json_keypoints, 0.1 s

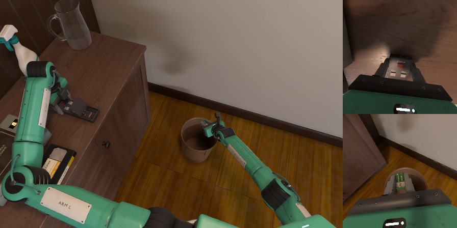R 735 234 443, 52 58 -62, 74 -67 -1, 25. L 410 795 797, 1 -2 -100, 100 0 1, 59. Camera 33 201 1639, 49 16 -85, 33 -94 1
{"right": {"points": [671.8, 163.8, 517.9, 718.1, 248.7, 443.4, 751.1, 218.7, 443.2]}, "left": {"points": [409.4, 797.0, 917.4, 449.8, 794.9, 797.7, 370.7, 794.7, 797.1]}}

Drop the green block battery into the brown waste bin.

{"right": {"points": [672.2, 163.8, 517.8, 707.4, 258.8, 443.5, 762.6, 208.7, 443.1]}, "left": {"points": [409.5, 797.2, 916.8, 463.3, 795.1, 797.1, 357.1, 794.7, 796.5]}}
